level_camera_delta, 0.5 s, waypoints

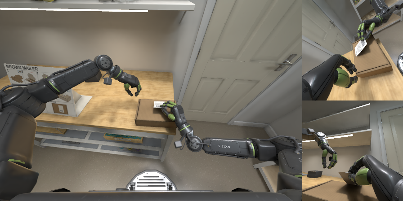R 64 433 337, -68 32 66, 14 -83 55, 0, tips 15 43 124, 23 53 125, 7 54 124, -10 43 56, -22 42 51. L -101 411 420, 1 100 0, -98 1 -20, 11, tips 15 -34 125, 23 -60 125, 6 -60 125, -10 -40 66, -22 -39 59. Base. Head 0 48. Camera 1423, 0 74 67, 100 0 0

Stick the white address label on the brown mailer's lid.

R500530484477500502500t502511496i498492497m499495498r500500501l500500500 L500500500t500500500i500500500m500500500r500500500l501500501 B500500500
